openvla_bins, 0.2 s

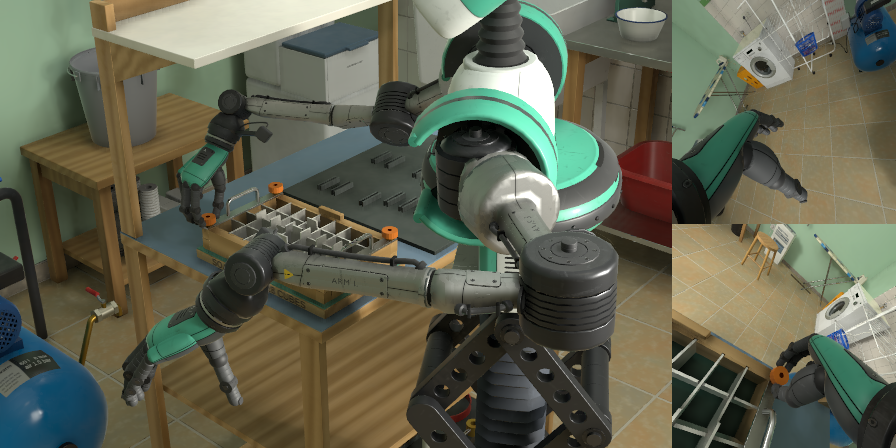R -250 -15 2060, 3 88 47, -71 36 -61, 24, tips 15 27 125, 24 67 125, 6 66 126, -10 40 66, -21 39 60. L -178 200 1271, 3 88 47, 98 8 -20, 96, tips 15 12 123, 21 -106 124, 4 -106 125, -13 -107 122, -28 -104 102. Base. Camera 1833, -3 -88 -47

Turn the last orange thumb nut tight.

128 128 128 128 155 143 25 129 132 127 128 127 127 128 128 127 128 128 127 128 128 127 128 128 128 128 128 128 255 128 128 128 128 128 128 128 128 128 128 128 128 128 128 128 128 128 128
